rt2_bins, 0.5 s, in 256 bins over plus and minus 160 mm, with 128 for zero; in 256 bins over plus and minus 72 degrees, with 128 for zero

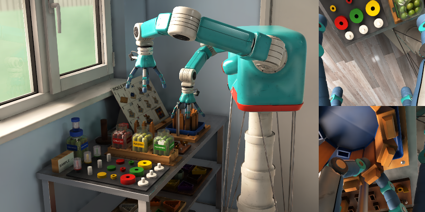R 307 -322 111, 1 1 -100, -14 99 1, 12, tips 0 -12 123, 84 0 118, 0 13 122, -76 0 121. L 479 104 369, 0 0 -100, 0 -100 0, 126, tips 0 73 123, 73 0 123, 0 -73 123, -73 0 123. Base. Camera 346 1711 732, 5 -96 -27, -100 -5 -1

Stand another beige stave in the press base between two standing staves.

0 128 128 128 128 128 128 214 128 122 129 129 128 127 128 135 130 126 128 127 128 128 128 128 128 128 0 128 128 128 128 128 128 128 128 128 128 128 128 128 128 128
